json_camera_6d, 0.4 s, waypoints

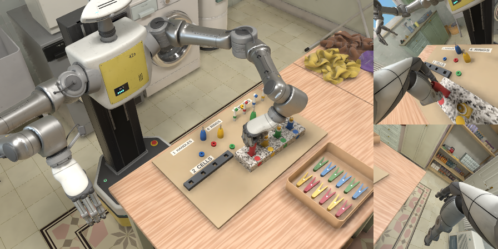R -272 215 953, 6 68 73, 58 58 -58, 104, tips 9 -10 133, 25 112 135, 7 113 135, -11 113 131. L 243 68 1237, 6 69 72, 98 -17 9, 11, tips 15 -31 134, 17 -68 136, 7 -48 68, -11 -46 61. Base. Camera 1076, -6 -68 -73
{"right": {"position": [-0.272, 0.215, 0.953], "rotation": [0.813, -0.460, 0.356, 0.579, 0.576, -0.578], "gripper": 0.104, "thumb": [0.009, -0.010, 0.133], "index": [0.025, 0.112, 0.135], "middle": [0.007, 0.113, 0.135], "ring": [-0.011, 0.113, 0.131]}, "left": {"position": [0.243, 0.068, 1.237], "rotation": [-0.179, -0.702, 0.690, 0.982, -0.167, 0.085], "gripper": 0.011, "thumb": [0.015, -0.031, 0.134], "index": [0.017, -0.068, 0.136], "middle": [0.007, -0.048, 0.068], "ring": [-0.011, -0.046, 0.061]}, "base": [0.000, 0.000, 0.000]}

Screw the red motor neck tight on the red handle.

{"right": {"position": [-0.272, 0.215, 0.953], "rotation": [0.813, -0.461, 0.356, 0.579, 0.575, -0.578], "gripper": 0.104, "thumb": [0.009, -0.010, 0.133], "index": [0.025, 0.112, 0.135], "middle": [0.007, 0.113, 0.135], "ring": [-0.011, 0.113, 0.131]}, "left": {"position": [0.241, 0.068, 1.237], "rotation": [0.253, -0.720, 0.646, 0.966, 0.149, -0.211], "gripper": 0.000, "thumb": [0.016, -0.045, 0.130], "index": [0.019, -0.054, 0.131], "middle": [0.007, -0.048, 0.068], "ring": [-0.011, -0.046, 0.061]}, "base": [0.000, 0.000, 0.001]}
